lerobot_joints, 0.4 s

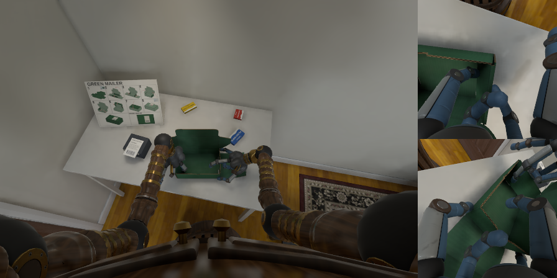R joints -26 6 41 57 45 -81 -29, 505 -86 38, 0 76 -64, 100 0 0, 159, tips 0 -56 179, 67 0 179, 0 123 173, 26 0 114. L joints 1 2 -10 77 6 -79 -35, 534 147 50, -1 -10 -99, -74 67 -6, 101, tips 0 146 157, 35 -2 184, 0 26 113, -23 1 179. Torso joints 714. Base. Camera 100 -5 1140, 48 -3 -88, -6 -100 0
{"right_j1.pos": -26.0, "right_j2.pos": 6.2, "right_j3.pos": 40.7, "right_j4.pos": 57.4, "right_j5.pos": 44.6, "right_j6.pos": -80.9, "right_j7.pos": -29.5, "right_grip.pos": 81, "right_thumb_x.pos": 0.0, "right_thumb_y.pos": -55.5, "right_thumb_z.pos": 179.1, "right_index_x.pos": 67.4, "right_index_y.pos": 0.4, "right_index_z.pos": 178.7, "right_middle_x.pos": 0.2, "right_middle_y.pos": 123.1, "right_middle_z.pos": 172.9, "right_ring_x.pos": 25.8, "right_ring_y.pos": -0.1, "right_ring_z.pos": 113.8, "left_j1.pos": 1.1, "left_j2.pos": 2.4, "left_j3.pos": -9.7, "left_j4.pos": 77.4, "left_j5.pos": 6.3, "left_j6.pos": -79.3, "left_j7.pos": -35.1, "left_grip.pos": 51, "left_thumb_x.pos": 0.0, "left_thumb_y.pos": 146.0, "left_thumb_z.pos": 157.1, "left_index_x.pos": 35.2, "left_index_y.pos": -2.3, "left_index_z.pos": 183.5, "left_middle_x.pos": 0.4, "left_middle_y.pos": 25.9, "left_middle_z.pos": 113.4, "left_ring_x.pos": -22.7, "left_ring_y.pos": 1.3, "left_ring_z.pos": 178.7, "t1.pos": 714.1, "forward.pos": 0.0, "left.pos": 0.0, "turn_left.pos": 0.0}

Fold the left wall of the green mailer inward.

{"right_j1.pos": -25.9, "right_j2.pos": 6.3, "right_j3.pos": 40.7, "right_j4.pos": 57.2, "right_j5.pos": 44.3, "right_j6.pos": -81.2, "right_j7.pos": -29.6, "right_grip.pos": 76, "right_thumb_x.pos": 0.0, "right_thumb_y.pos": -54.1, "right_thumb_z.pos": 179.3, "right_index_x.pos": 67.3, "right_index_y.pos": 0.4, "right_index_z.pos": 178.7, "right_middle_x.pos": 0.1, "right_middle_y.pos": 109.7, "right_middle_z.pos": 179.7, "right_ring_x.pos": 25.9, "right_ring_y.pos": -0.1, "right_ring_z.pos": 113.6, "left_j1.pos": 1.7, "left_j2.pos": 2.5, "left_j3.pos": -9.1, "left_j4.pos": 77.1, "left_j5.pos": 8.3, "left_j6.pos": -79.0, "left_j7.pos": -37.0, "left_grip.pos": 52, "left_thumb_x.pos": 0.0, "left_thumb_y.pos": 145.7, "left_thumb_z.pos": 156.5, "left_index_x.pos": 43.9, "left_index_y.pos": -12.3, "left_index_z.pos": 183.1, "left_middle_x.pos": 0.4, "left_middle_y.pos": 25.9, "left_middle_z.pos": 113.1, "left_ring_x.pos": -20.9, "left_ring_y.pos": -4.8, "left_ring_z.pos": 179.2, "t1.pos": 714.0, "forward.pos": 0.0, "left.pos": 0.0, "turn_left.pos": 0.0}
